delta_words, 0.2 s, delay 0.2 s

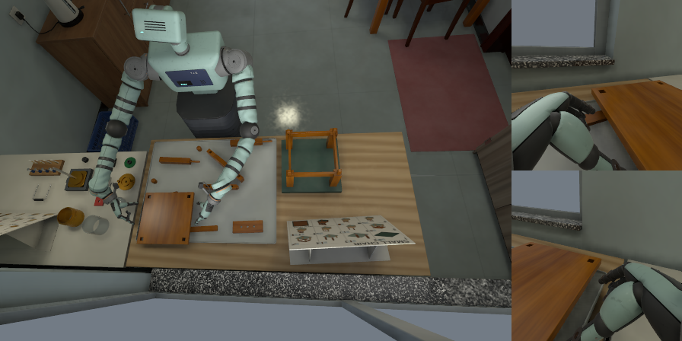R -734 1175 279, 65 76 -2, -3 0 -100, 61, tips 13 -11 103, 13 89 104, 5 36 65. L -422 1178 270, -74 67 2, 3 0 100, 60, tips 12 10 103, 13 -88 104, 5 -37 63. Base. Camera 2007, -11 92 37, 99 12 0

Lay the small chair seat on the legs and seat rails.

R right 5 down 10 open 1t500500500i501500500m500500497 L left 6 down 10 open 1t500500500i501499500m500500500
